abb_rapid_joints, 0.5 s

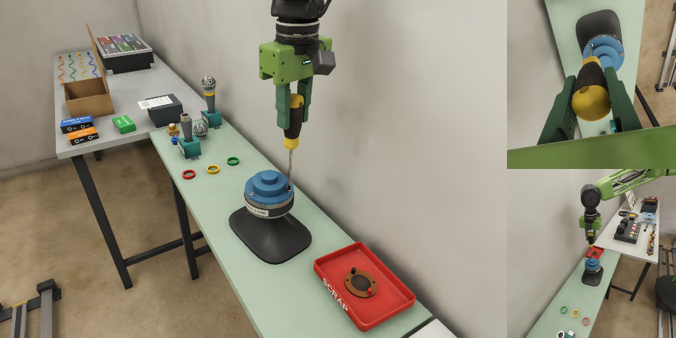R joints 9 42 69 0 69 -68, 992 -147 278, 1 0 -100, -86 51 0, 32. Torso joints 578. Base. Camera 504 -286 530, 75 33 -57, 39 -92 -2
MoveAbsJ [9.0,42.1,68.9,0.1,68.8,-68.2], vmax, fine, tool0;
g_MoveTo 32.5;
Set_torso [578.4];
Set_base [0.0,0.0,0.0];

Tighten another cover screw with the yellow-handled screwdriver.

MoveAbsJ [9.0,42.3,68.7,0.5,69.0,-21.7], vmax, fine, tool0;
g_MoveTo 0.0;
